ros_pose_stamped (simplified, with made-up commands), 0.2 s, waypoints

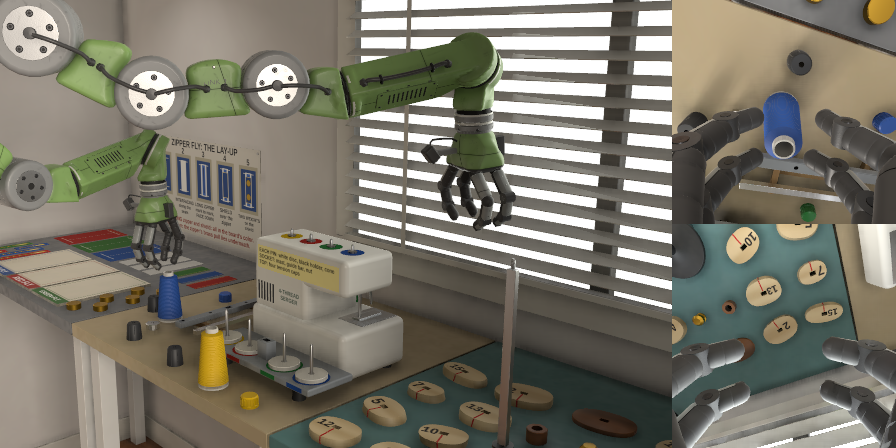R 642 -528 332, 11 0 -99, 34 94 4, 54, tips 18 -35 135, 18 35 134, -18 35 135, -18 -35 135. L 516 241 135, 4 -1 -100, 97 25 4, 38, tips 18 31 147, 18 -23 147, -18 -25 147, -18 25 147. Base. Camera -379 -1277 606, 67 71 -22, 73 -69 1
right_pose: {position: {x: 0.6421, y: -0.5285, z: 0.3320}, orientation: {x: 0.174, y: 0.983, z: 0.010, w: 0.052}}
right_gripper: {position: 0.0536}
right_thumb: {thumb_x: 0.0185, thumb_y: -0.0349, thumb_z: 0.1346}
right_index: {index_x: 0.0184, index_y: 0.0346, index_z: 0.1342}
right_middle: {middle_x: -0.0184, middle_y: 0.0350, middle_z: 0.1346}
right_ring: {ring_x: -0.0184, ring_y: -0.0347, ring_z: 0.1348}
left_pose: {position: {x: 0.5158, y: 0.2413, z: 0.1352}, orientation: {x: 0.611, y: 0.791, z: 0.010, w: 0.020}}
left_gripper: {position: 0.0384}
left_thumb: {thumb_x: 0.0183, thumb_y: 0.0311, thumb_z: 0.1465}
left_index: {index_x: 0.0184, index_y: -0.0233, index_z: 0.1466}
left_middle: {middle_x: -0.0184, middle_y: -0.0247, middle_z: 0.1467}
left_ring: {ring_x: -0.0184, ring_y: 0.0246, ring_z: 0.1467}
base: {forward: 0.0000, left: 0.0000, turn_left: 0.000}

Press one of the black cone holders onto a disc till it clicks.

right_pose: {position: {x: 0.6423, y: -0.5286, z: 0.3321}, orientation: {x: 0.173, y: 0.983, z: 0.010, w: 0.052}}
right_thumb: {thumb_x: 0.0185, thumb_y: -0.0350, thumb_z: 0.1346}
right_index: {index_x: 0.0184, index_y: 0.0351, index_z: 0.1349}
right_middle: {middle_x: -0.0184, middle_y: 0.0358, middle_z: 0.1349}
right_ring: {ring_x: -0.0184, ring_y: -0.0344, ring_z: 0.1348}
left_pose: {position: {x: 0.5212, y: 0.2714, z: 0.1154}, orientation: {x: 0.611, y: 0.791, z: 0.008, w: 0.010}}
left_gripper: {position: 0.0271}
left_thumb: {thumb_x: 0.0183, thumb_y: 0.0241, thumb_z: 0.1460}
left_index: {index_x: 0.0184, index_y: -0.0188, index_z: 0.1456}
left_middle: {middle_x: -0.0184, middle_y: -0.0197, middle_z: 0.1457}
left_ring: {ring_x: -0.0184, ring_y: 0.0196, ring_z: 0.1457}
base: {forward: 0.0000, left: 0.0001, turn_left: 0.000}
